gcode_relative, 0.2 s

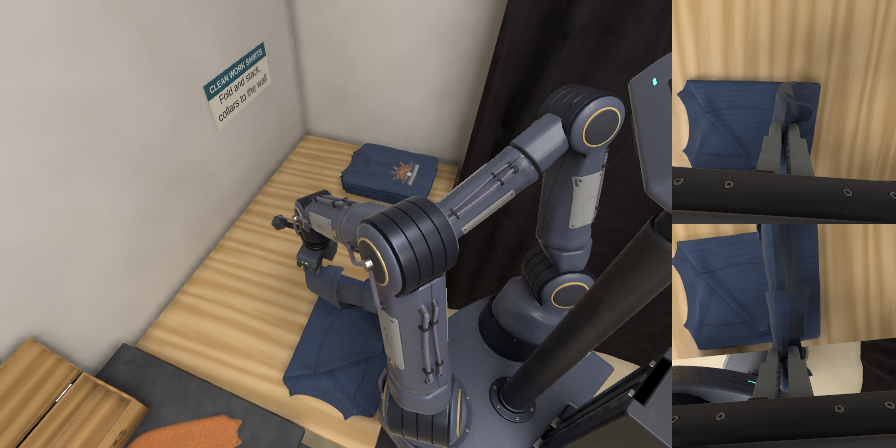R 279 58 263, 21 3 -98, 49 -87 8, 8. L 446 152 264, 15 -1 -99, 49 -87 8, 5. Base. Camera -12 403 980, 55 -38 -74, -61 -79 -5

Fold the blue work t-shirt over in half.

T1 G91 G1 X-8.4 Y14.9 Z-11.7 A-1.6 B-0.7 C-0.1 S4.1
T2 G91 G1 X-9.1 Y14.2 Z-13.1 A-1.4 B-1.4 C0.4 S0.0
